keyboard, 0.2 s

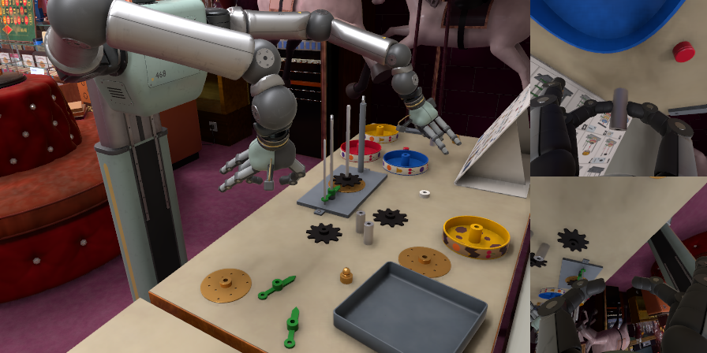R -13 409 824, -7 86 50, -100 -8 0, 34, tips 0 -27 129, 23 102 129, 0 25 131, -23 102 129. L 521 525 1307, 50 86 8, -27 7 96, 14, tips 0 18 128, 23 -81 144, 0 -13 130, -23 -87 141. Base. Camera 1385, -3 43 90, 100 6 0

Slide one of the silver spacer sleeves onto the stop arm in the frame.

L> a22 r26 s26 x14 index 0 1 1
